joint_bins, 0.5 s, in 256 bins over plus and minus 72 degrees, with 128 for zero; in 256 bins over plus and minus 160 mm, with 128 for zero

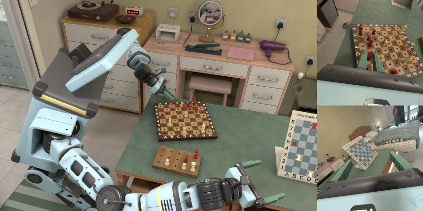R joints 100 46 -37 54 -81 38 -32, 786 -453 1169, 93 35 -8, 34 -93 -15, 110. L joints 145 58 -119 136 -137 56 81, 520 198 1014, 76 -22 -61, -27 -96 1, 16. Torso joints 397. Base. Camera 431 -981 1848, 1 80 -60, 100 0 2

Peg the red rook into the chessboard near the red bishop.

128 128 128 128 128 128 128 255 127 129 124 128 122 126 132 0 128 128 128 128
